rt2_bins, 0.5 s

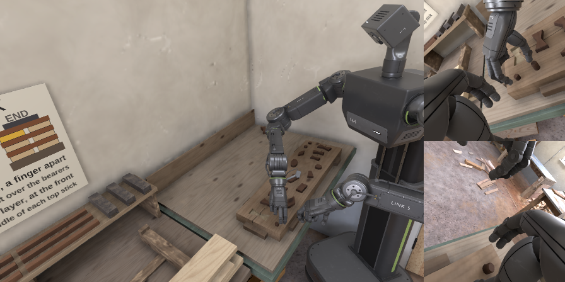R 513 69 98, 3 6 -100, 44 90 7, 50, tips 12 8 104, 20 71 105, 5 71 105, -8 33 56, -18 33 50. L 458 175 155, 4 -3 -100, -82 57 -5, 50, tips 13 -8 104, 20 -70 105, 6 -71 106, -8 -34 55, -18 -33 50. Base. Camera 883 708 837, -18 -86 -47, -96 27 -11

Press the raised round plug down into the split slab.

0 128 128 123 129 127 128 96 128 128 128 128 128 128 128 128 128 128 128 128 128 128 128 128 128 128 128 128 128 98 128 128 128 128 128 128 128 128 128 128 128 128 128 128 128 128 128 128
